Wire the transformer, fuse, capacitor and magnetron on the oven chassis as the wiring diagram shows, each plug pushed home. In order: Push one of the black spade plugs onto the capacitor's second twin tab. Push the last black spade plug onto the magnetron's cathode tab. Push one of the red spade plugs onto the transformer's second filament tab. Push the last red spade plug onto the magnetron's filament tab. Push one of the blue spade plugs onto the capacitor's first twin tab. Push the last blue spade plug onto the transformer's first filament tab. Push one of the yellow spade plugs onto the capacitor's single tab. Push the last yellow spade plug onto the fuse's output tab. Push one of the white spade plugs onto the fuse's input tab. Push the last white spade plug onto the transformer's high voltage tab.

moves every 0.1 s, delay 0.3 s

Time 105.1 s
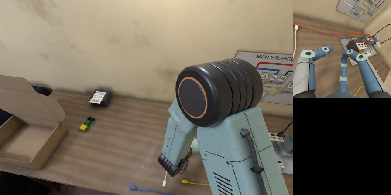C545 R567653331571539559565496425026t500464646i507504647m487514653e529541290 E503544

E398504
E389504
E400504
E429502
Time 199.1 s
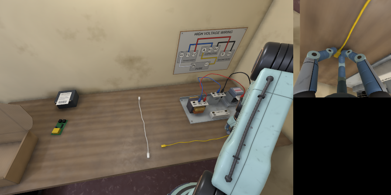C546 R628685353517598503483500599009t500476647i505502647m493503648e583549321 E467545

R500488500t500535476i460478452m543478449
R500484500t500529482i464480462m539480459
R500482500t500525486i467481468m536481465
R500482500
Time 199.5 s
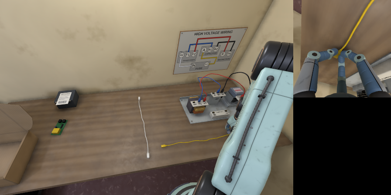C546 R628683353517598503483500599004t500480645i503502645m494501647e583548321 E467545

R500488500
Ri467481467
hold
hold
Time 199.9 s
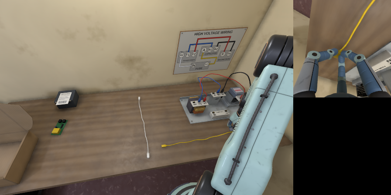C546 R628675353517598503483500599005t500479645i503502646m494502647e580543317 E467545

R500490502502502502500
R499480504504505504500
R498478508506508506500
R497483513508511509500
R497486516509512510500
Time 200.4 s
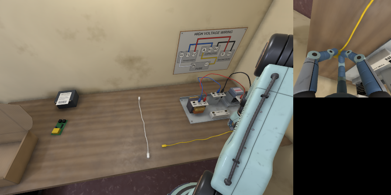C546 R628673353515599504486498599005t500479645i503502646m494502647e579540315 E467545

R497487517509512510500t500527484i466480464m538480462
R496488517509512511500t500526486i467481467m536481465
R496489517509511511500
R496490516510512510500t500529482i464480461m539479458
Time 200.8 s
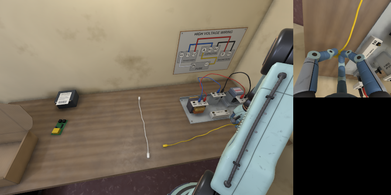C546 R626666359506599513501487599005t500479645i503502646m494502647e580538312 E467545

R496490517510512510500m539479459
R496489517510512510500t500526485i467481467m536481465
R496490517509512510500
R496490517509512511500
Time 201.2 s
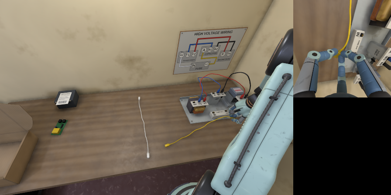C546 R624660368493596528524474593005t500479645i503502645m494501647e582538311 E467545

R496490517510511511500
R495490517510511510500
R495491517509512510500t500529482i464480461m539479458
R495491518509512510500t500526485i467481467m536481464
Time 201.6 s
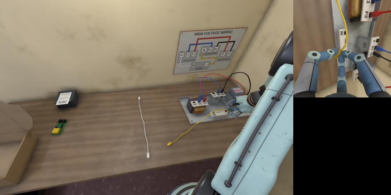C546 R622655376485589543545467583005t500479645i503502646m494501647e583538310 E467545

R495491518510512510500m536481465
R495491518510512510500
R495491518510512510500t500529482i464480461m539479458
R495491518510512510500t500526485i467481467m536481464
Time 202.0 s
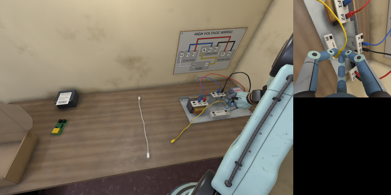C546 R620651384482579558564465568005t500479645i503502646m494501647e584539310 E467545

R494491518509511511500m536481465
R494492518509512511500
R495493518510512510500
R495493518510512510500t500528484i466481464m538480462
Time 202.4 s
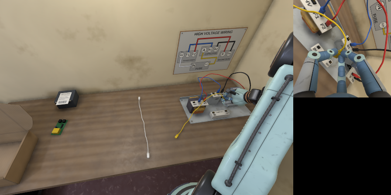C546 R617646393482567572580468550005t500479645i503502646m494501647e583539312 E467545

R494494519510512510500t500526485i467481467m536481464
R494495520509512510500m536481465
R495498520509512510500
R496503518508510508500t500528484i466481464m538480462
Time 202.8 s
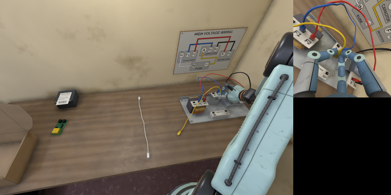C546 R615643401487554583592476530005t500479645i503502645m494501647e582541314 E467545

R497509515507508506500t500531481i463479458m541479455
R498512512505505504500
R499514508502503502500t500526486i467481468m536481465
R500509504
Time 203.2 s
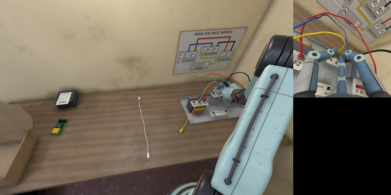C546 R613643409495542591598486512005t500479645i503502645m494501647e581546320 E467545

R500503501
Rt500526485i467481467
hold
hold
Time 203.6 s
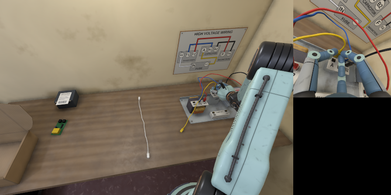C546 R613647412497539592599489508005t500479645i503502646m494501647e582549322 E467545

hold
hold
hold
hold
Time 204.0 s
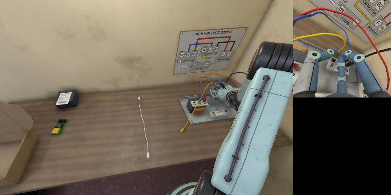C546 R613647412497539592599489508005t500479645i503502646m494501647e581549322 E467545

hold
R503506499
R506512498
R506512500
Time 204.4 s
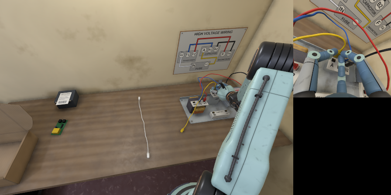C546 R613647412497539592599489508005t500479645i503502646m494501647e581549322 E467545

R504509503
R502506504
R501505503
R501503502
